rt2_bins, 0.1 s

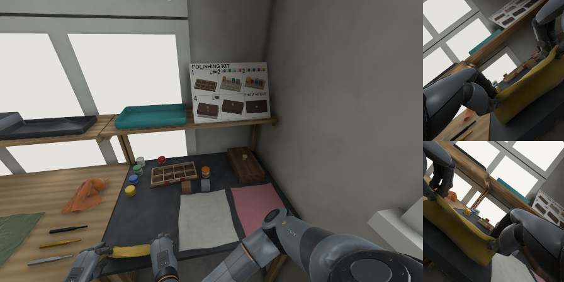R 473 10 90, 63 -5 -78, 77 -6 63, 0, tips 15 36 124, 24 52 125, 6 51 125, -13 48 121. L 521 181 90, 58 -27 -77, -70 33 -64, 0, tips 17 -37 123, 24 -52 124, 6 -53 125, -13 -47 121. Base. Head -25 32. Camera 131 -38 721, 77 -36 -53, -42 -91 0

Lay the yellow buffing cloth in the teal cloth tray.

0 132 127 134 128 131 128 255 128 128 128 128 128 128 128 128 128 128 128 128 133 126 134 130 131 130 255 128 128 128 128 128 128 128 128 128 128 128 128 128 128 128 128 128
